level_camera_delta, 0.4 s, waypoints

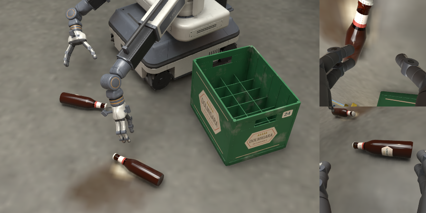R -406 1274 1560, 18 47 -86, -97 21 -8, 126, tips 0 -75 146, 12 74 147, -12 74 147. L -145 1308 1103, 25 90 -37, 23 31 92, 63, tips 0 44 146, 12 -35 147, -12 -35 147. Camera 1436, -1 72 70, 100 1 0

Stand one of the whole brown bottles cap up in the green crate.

R500500500500500500500 L472523465494524476482t500487498i500510498m500510498
